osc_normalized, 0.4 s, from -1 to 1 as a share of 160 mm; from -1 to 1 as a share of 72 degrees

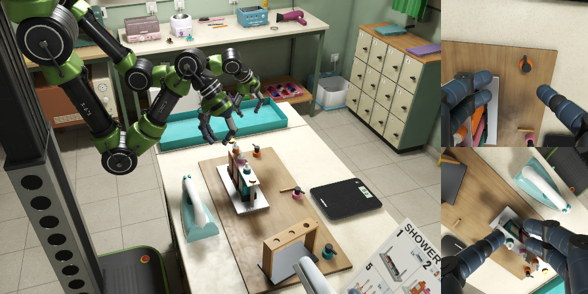R 460 -302 383, 1 0 -100, -75 66 0, 20, tips 0 -19 145, 12 18 147, -12 18 147. L 685 65 224, -1 0 -100, 100 -1 -1, 48, tips 0 33 145, 12 -32 147, -12 -32 147. Base. Camera 236 -1160 1006, 21 78 -59, 96 -28 -3

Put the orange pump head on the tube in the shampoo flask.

[0.002, -0.002, -0.001, 0.000, 0.000, 0.000, 0.68, 0.000, 0.000, 0.000, 0.000, 0.000, 0.000, 0.000, 0.000, 0.000, 0.105, -0.107, -0.040, 0.006, 0.001, -0.043, 0.25, 0.000, 0.000, 0.000, 0.000, 0.000, 0.000, 0.000, 0.000, 0.000, 0.000, 0.000, 0.000]
